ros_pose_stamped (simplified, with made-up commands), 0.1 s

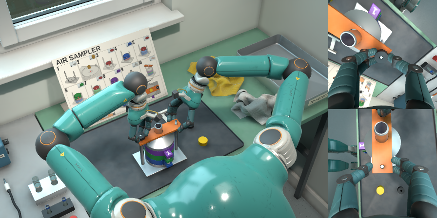R 426 -123 156, 0 50 -86, 100 -1 0, 41, tips 0 -30 145, 12 27 146, -12 28 146. L 430 19 170, 0 -1 -100, -52 86 -1, 20, tips 0 18 145, 12 -19 146, -12 -19 146. Base. Camera -433 431 1222, 62 -36 -70, -52 -85 -1
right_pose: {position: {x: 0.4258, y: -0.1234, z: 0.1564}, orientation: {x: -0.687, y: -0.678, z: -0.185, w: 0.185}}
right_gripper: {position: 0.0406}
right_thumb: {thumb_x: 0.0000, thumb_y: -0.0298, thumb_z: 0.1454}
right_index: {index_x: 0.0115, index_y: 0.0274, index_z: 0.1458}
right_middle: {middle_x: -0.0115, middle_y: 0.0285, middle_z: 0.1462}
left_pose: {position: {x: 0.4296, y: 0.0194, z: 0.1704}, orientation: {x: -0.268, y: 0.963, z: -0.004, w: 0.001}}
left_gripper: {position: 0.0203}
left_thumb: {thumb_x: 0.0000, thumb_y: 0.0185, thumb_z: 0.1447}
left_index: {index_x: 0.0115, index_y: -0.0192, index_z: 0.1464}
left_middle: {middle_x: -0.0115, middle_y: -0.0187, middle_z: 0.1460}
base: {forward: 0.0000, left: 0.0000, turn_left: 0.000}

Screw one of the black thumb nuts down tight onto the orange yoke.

right_pose: {position: {x: 0.4258, y: -0.1234, z: 0.1558}, orientation: {x: -0.686, y: -0.679, z: -0.183, w: 0.186}}
right_gripper: {position: 0.0253}
right_thumb: {thumb_x: 0.0000, thumb_y: -0.0205, thumb_z: 0.1429}
right_index: {index_x: 0.0115, index_y: 0.0231, index_z: 0.1456}
right_middle: {middle_x: -0.0115, middle_y: 0.0208, middle_z: 0.1445}
left_pose: {position: {x: 0.4285, y: 0.0184, z: 0.1724}, orientation: {x: -0.234, y: 0.972, z: -0.004, w: 0.001}}
left_gripper: {position: 0.0058}
left_thumb: {thumb_x: 0.0000, thumb_y: -0.0131, thumb_z: 0.1270}
left_index: {index_x: 0.0115, index_y: 0.0061, index_z: 0.1353}
left_middle: {middle_x: -0.0115, middle_y: 0.0038, middle_z: 0.1357}
